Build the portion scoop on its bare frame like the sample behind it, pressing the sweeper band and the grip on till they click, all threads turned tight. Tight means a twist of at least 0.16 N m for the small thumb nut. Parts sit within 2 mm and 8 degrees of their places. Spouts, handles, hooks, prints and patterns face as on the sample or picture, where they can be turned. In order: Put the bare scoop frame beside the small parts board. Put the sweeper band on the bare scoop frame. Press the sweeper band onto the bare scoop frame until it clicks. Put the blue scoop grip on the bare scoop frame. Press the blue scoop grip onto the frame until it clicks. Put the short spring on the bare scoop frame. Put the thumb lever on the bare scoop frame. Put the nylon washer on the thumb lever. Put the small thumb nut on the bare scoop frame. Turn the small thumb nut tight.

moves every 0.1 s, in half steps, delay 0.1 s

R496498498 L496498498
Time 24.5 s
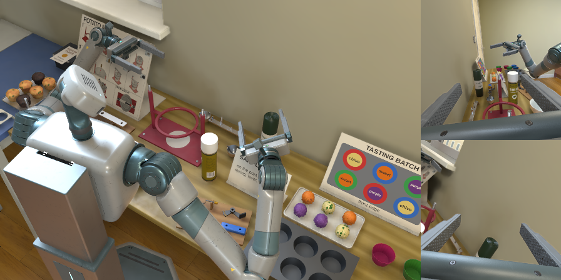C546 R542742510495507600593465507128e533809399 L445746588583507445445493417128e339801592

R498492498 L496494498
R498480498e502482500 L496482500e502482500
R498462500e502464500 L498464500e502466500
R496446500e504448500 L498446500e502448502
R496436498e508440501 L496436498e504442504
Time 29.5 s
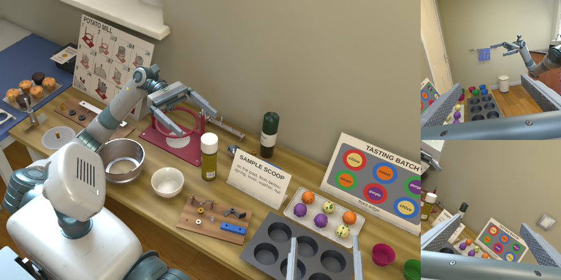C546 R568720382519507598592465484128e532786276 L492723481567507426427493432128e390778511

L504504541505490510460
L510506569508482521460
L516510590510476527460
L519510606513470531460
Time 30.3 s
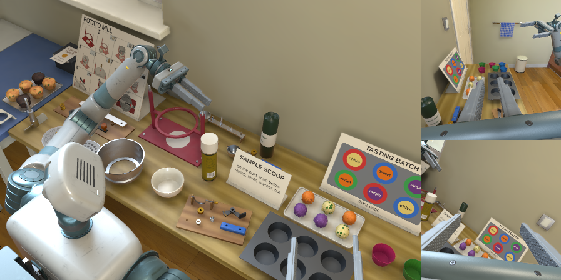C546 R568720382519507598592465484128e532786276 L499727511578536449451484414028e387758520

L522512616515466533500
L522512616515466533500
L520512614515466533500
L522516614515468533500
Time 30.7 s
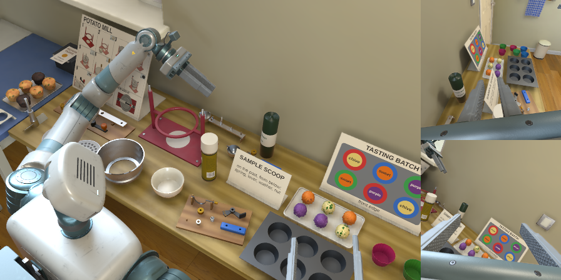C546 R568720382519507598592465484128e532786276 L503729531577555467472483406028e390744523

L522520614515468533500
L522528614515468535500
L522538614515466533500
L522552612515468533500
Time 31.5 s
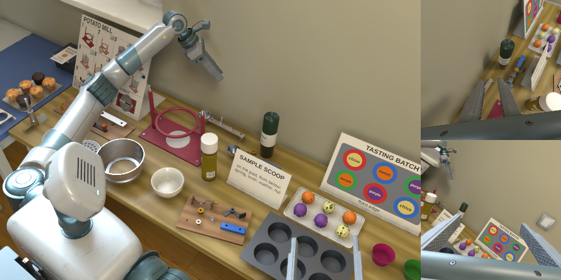C546 R568720382519507598592465484128e532786276 L511746568556583501510494401028e410725521

L511600553509486515500
L508606541507490511500
L505608533505492508500
L504610522504494504500
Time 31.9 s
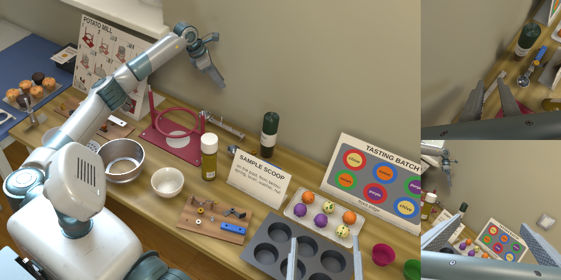C546 R568720382519507598592465484128e532786276 L513764576549587508517499402028e416729519

L503610514502496502500
L499612508
L499612506
L497610506
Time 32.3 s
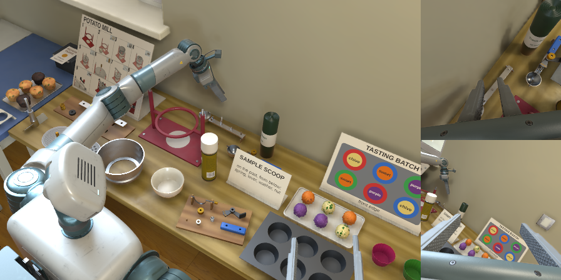C546 R568720382519507598592465484128e532786276 L513784579548588509519499402028e417738518

L500606504
L500588502
L500566502
L498536500
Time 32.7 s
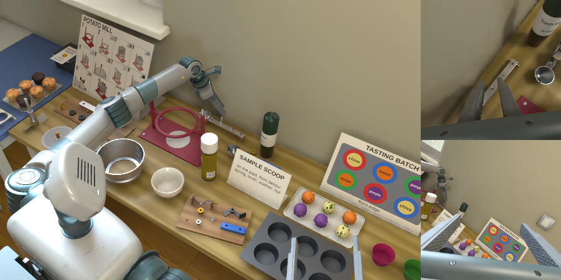C546 R568720382519507598592465484128e532786276 L514800580548588509519499402028e418746516

hold
hold
hold
L496498500
hold
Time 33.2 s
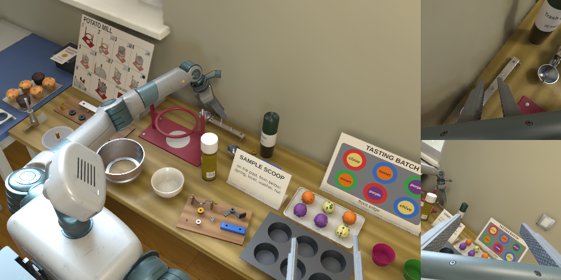C546 R568720382519507598592465484128e532786276 L514802580548587509519500402028e418747516

L496502500
L496508500
L496524500
L496540500
L496554500
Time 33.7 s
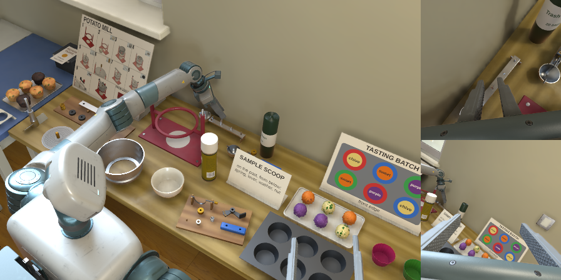C546 R568720382519507598592465484128e532786276 L514805580548587509519500402028e419749516

L496560500
L496552498502500500500
L496534498
L498514498
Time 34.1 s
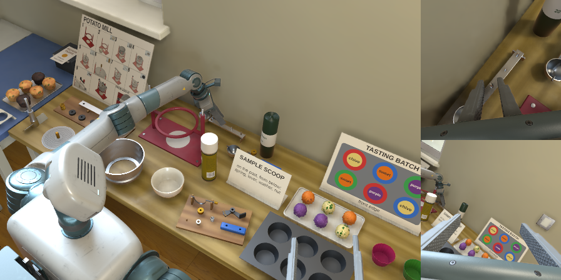C546 R568720382519507598592465484128e532786276 L514815580547588509519500402028e420753514

hold
L496500498
hold
hold
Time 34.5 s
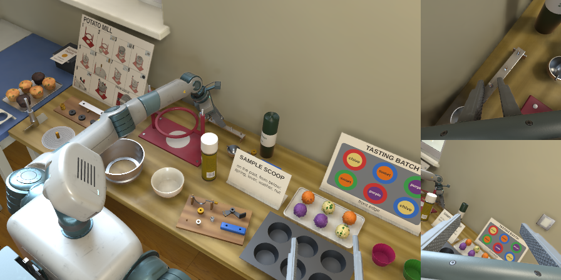C546 R568720382519507598592465484128e532786276 L514816580547587510519500402028e420753514

hold
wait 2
L496496498
L494496495
hold
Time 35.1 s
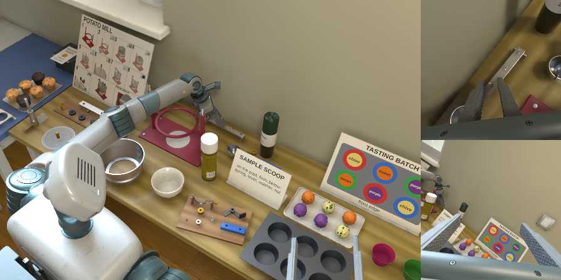C546 R568720382519507598592465484128e532786276 L513816580547587510519500402028e420753514

hold
hold
hold
L498496500500500500472
hold
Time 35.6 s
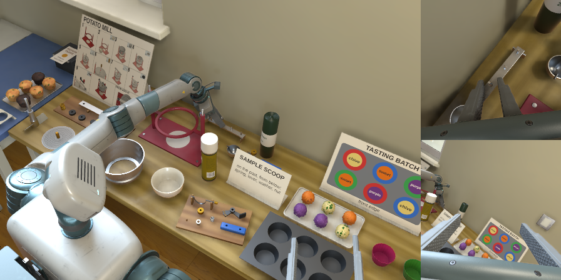C546 R568720382519507598592465484128e532786276 L513816580547588510519500402028e419753514

hold
L496498498
Le508506495
hold
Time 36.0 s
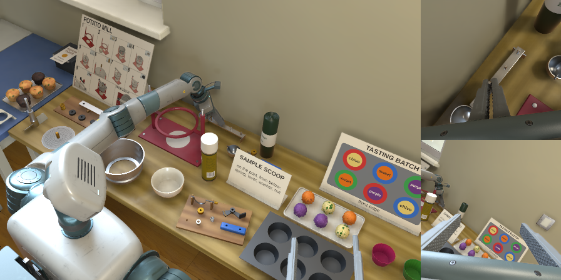C546 R568720382519507598592465484128e532786276 L513816580547588510519500402007e420754514

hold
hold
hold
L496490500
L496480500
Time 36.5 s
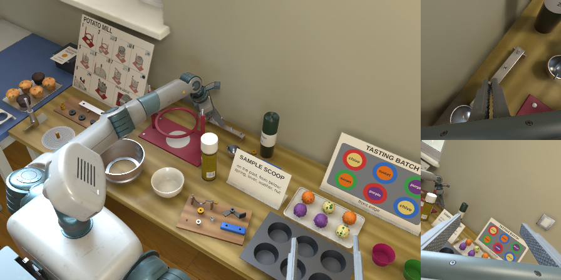C546 R568720382519507598592465484128e532786276 L513816580547588510519500402007e420754514

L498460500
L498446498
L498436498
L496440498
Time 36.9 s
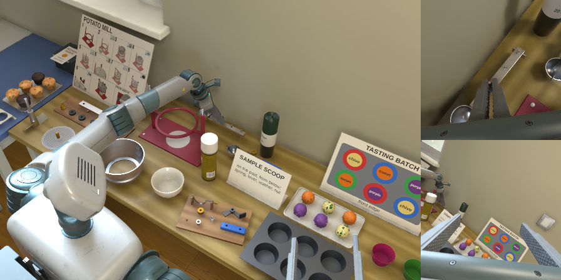C546 R568720382519507598592465484128e532786276 L513810580547588510519501402008e419751515

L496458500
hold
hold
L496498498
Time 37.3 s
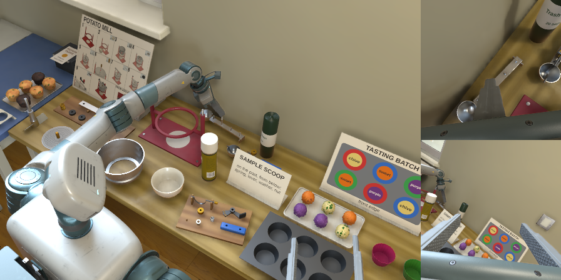C546 R568720382519507598592465484128e532786276 L513803580547588510519501402000e418749516

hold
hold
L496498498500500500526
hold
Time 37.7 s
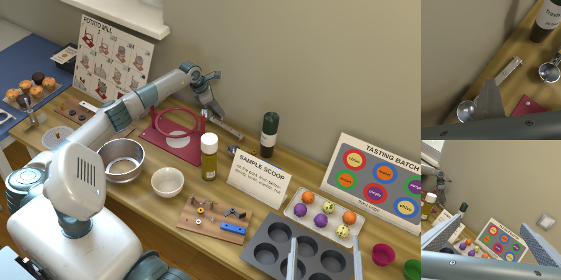C546 R568720382519507598592465484128e532786276 L513803580547588510519501402000e418749516

hold
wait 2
L500502500
L504510504500496498500
L504524504
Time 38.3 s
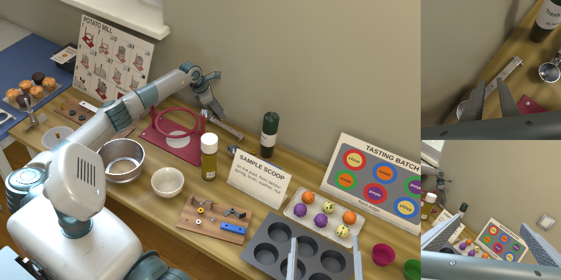C546 R568720382519507598592465484128e532786276 L513804580547588510519500402026e419749516

L500542502
L498552500500498500500
L496558498
L498546498
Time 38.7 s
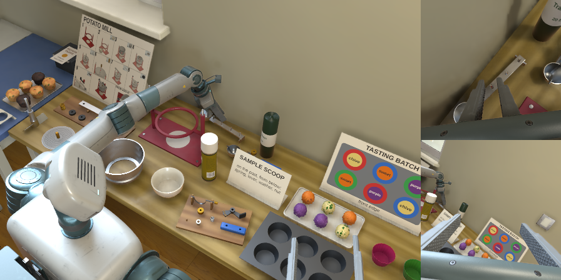C546 R568720382519507598592465484128e532786276 L514811580547588510521500402026e421752514

L498532498
hold
L496504500
hold
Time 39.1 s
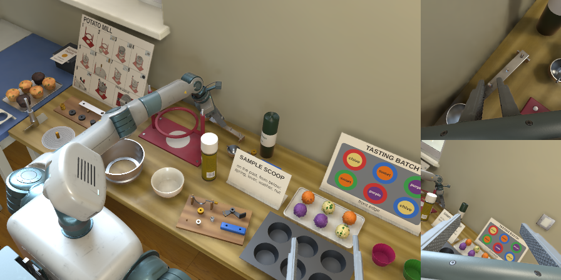C546 R568720382519507598592465484128e532786276 L514816580547587511521500402026e422754513

hold
hold
L496498498500500500474
hold
hold
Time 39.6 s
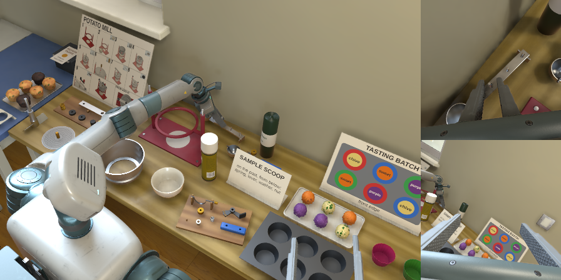C546 R568720382519507598592465484128e532786276 L514817580547588511521500402009e422754513

hold
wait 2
L496492500
L496486500
L498474500
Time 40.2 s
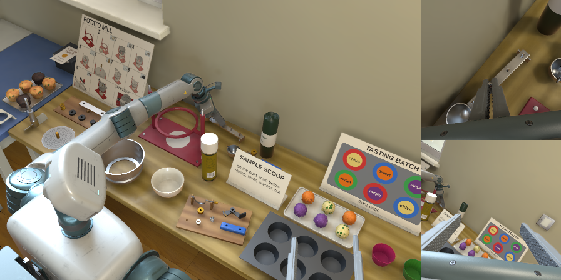C546 R568720382519507598592465484128e532786276 L514816580547588510521500402006e421753513

L498466498
L496462498
L496462498
L496472498
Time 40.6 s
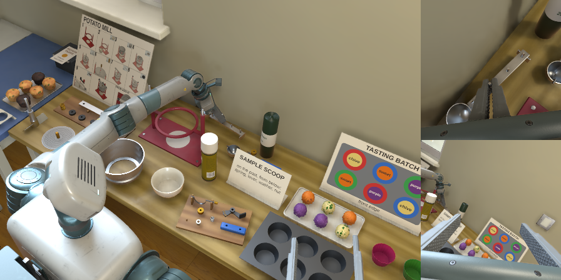C546 R568720382519507598592465484128e532786276 L514811580547588511521500402006e420751514

hold
hold
hold
R504506498500500502500 L496478498
